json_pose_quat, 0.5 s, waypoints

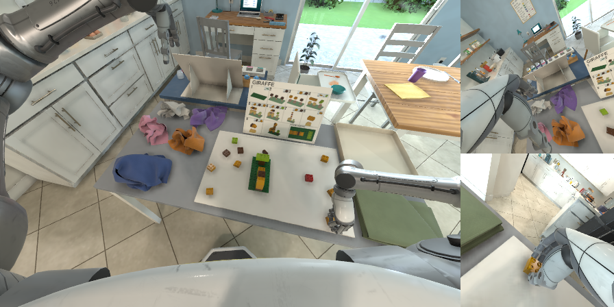R 274 -435 33, 0 0 -100, -99 14 0, 29, tips 15 28 134, 26 72 136, 7 73 135, -11 44 71. L 688 139 515, 0 0 -100, -100 0 0, 104, tips 9 10 133, 25 -112 135, 6 -113 135, -11 -113 131. Base. Camera 129 -6 725, 59 -4 -80, -6 -100 0
{"right": {"position": [0.274, -0.435, 0.033], "rotation": [0.001, -0.654, 0.756, 0.002], "gripper": 0.029, "thumb": [0.015, 0.028, 0.134], "index": [0.026, 0.072, 0.136], "middle": [0.007, 0.073, 0.135], "ring": [-0.011, 0.044, 0.071]}, "left": {"position": [0.688, 0.139, 0.515], "rotation": [0.000, 0.707, -0.707, -0.002], "gripper": 0.104, "thumb": [0.009, 0.010, 0.133], "index": [0.025, -0.112, 0.135], "middle": [0.006, -0.113, 0.135], "ring": [-0.011, -0.113, 0.131]}, "base": [0.000, 0.000, 0.000]}

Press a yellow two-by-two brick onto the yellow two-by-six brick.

{"right": {"position": [0.274, -0.434, 0.034], "rotation": [0.002, -0.653, 0.757, 0.002], "gripper": 0.011, "thumb": [0.018, 0.060, 0.123], "index": [0.024, 0.057, 0.130], "middle": [0.007, 0.057, 0.128], "ring": [-0.011, 0.044, 0.067]}, "left": {"position": [0.688, 0.140, 0.515], "rotation": [0.000, 0.707, -0.707, -0.001]}}
